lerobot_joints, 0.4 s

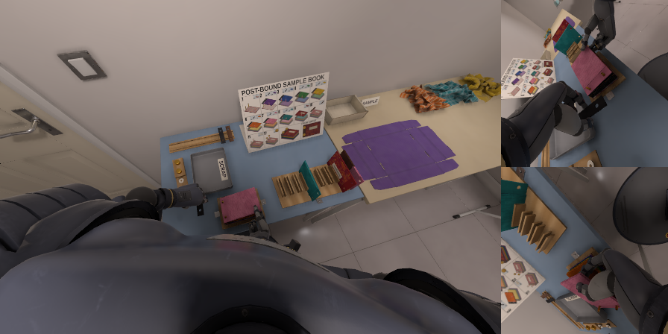R joints 6 24 -93 111 138 77 63, 260 25 79, 86 49 -13, 0 -26 -96, 11, tips 15 34 124, 21 59 125, 9 59 124, -10 40 63, -21 38 55. L joints -53 53 0 133 46 -34 -39, 231 248 97, 15 8 -98, -47 88 0, 10, tips 15 -29 124, 16 -64 125, 7 -44 68, -10 -41 60, -21 -40 55. Torso joints 844. Base. Head 13 63. Camera 111 15 736, 44 11 -89, 23 -97 0
{"right_j1.pos": 5.6, "right_j2.pos": 23.6, "right_j3.pos": -93.5, "right_j4.pos": 111.3, "right_j5.pos": 138.2, "right_j6.pos": 77.1, "right_j7.pos": 62.9, "right_grip.pos": 11, "right_thumb_x.pos": 15.1, "right_thumb_y.pos": 33.7, "right_thumb_z.pos": 124.1, "right_index_x.pos": 21.1, "right_index_y.pos": 59.2, "right_index_z.pos": 125.4, "right_middle_x.pos": 8.8, "right_middle_y.pos": 59.5, "right_middle_z.pos": 124.3, "right_ring_x.pos": -10.0, "right_ring_y.pos": 40.1, "right_ring_z.pos": 62.7, "right_little_x.pos": -20.5, "right_little_y.pos": 38.0, "right_little_z.pos": 55.1, "left_j1.pos": -52.7, "left_j2.pos": 52.9, "left_j3.pos": 0.4, "left_j4.pos": 133.3, "left_j5.pos": 46.1, "left_j6.pos": -34.4, "left_j7.pos": -39.5, "left_grip.pos": 10, "left_thumb_x.pos": 14.9, "left_thumb_y.pos": -29.1, "left_thumb_z.pos": 124.4, "left_index_x.pos": 15.5, "left_index_y.pos": -64.3, "left_index_z.pos": 125.5, "left_middle_x.pos": 6.7, "left_middle_y.pos": -43.8, "left_middle_z.pos": 67.6, "left_ring_x.pos": -9.6, "left_ring_y.pos": -41.1, "left_ring_z.pos": 60.2, "left_little_x.pos": -21.0, "left_little_y.pos": -39.9, "left_little_z.pos": 54.6, "t1.pos": 844.5, "forward.pos": 0.0, "left.pos": 0.0, "turn_left.pos": 0.0, "pan.pos": 13.4, "tilt.pos": 63.0}

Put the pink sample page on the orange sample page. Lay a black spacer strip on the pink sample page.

{"right_j1.pos": 5.6, "right_j2.pos": 23.9, "right_j3.pos": -93.4, "right_j4.pos": 111.5, "right_j5.pos": 138.2, "right_j6.pos": 77.0, "right_j7.pos": 62.9, "right_grip.pos": 16, "right_thumb_x.pos": 15.2, "right_thumb_y.pos": 31.0, "right_thumb_z.pos": 124.1, "right_index_x.pos": 23.9, "right_index_y.pos": 62.0, "right_index_z.pos": 125.4, "right_middle_x.pos": 6.8, "right_middle_y.pos": 62.5, "right_middle_z.pos": 125.3, "right_ring_x.pos": -9.9, "right_ring_y.pos": 40.1, "right_ring_z.pos": 65.7, "right_little_x.pos": -20.5, "right_little_y.pos": 39.0, "right_little_z.pos": 59.1, "left_j1.pos": -52.7, "left_j2.pos": 52.9, "left_j3.pos": 0.4, "left_j4.pos": 133.3, "left_j5.pos": 46.1, "left_j6.pos": -34.4, "left_j7.pos": -39.5, "left_grip.pos": 0, "left_thumb_x.pos": 15.5, "left_thumb_y.pos": -34.2, "left_thumb_z.pos": 123.3, "left_index_x.pos": 16.1, "left_index_y.pos": -59.0, "left_index_z.pos": 124.3, "left_middle_x.pos": 6.6, "left_middle_y.pos": -44.5, "left_middle_z.pos": 67.1, "left_ring_x.pos": -9.8, "left_ring_y.pos": -41.4, "left_ring_z.pos": 59.7, "left_little_x.pos": -20.6, "left_little_y.pos": -39.9, "left_little_z.pos": 54.7, "t1.pos": 844.5, "forward.pos": 0.0, "left.pos": 0.0, "turn_left.pos": 0.0, "pan.pos": 13.4, "tilt.pos": 63.0}
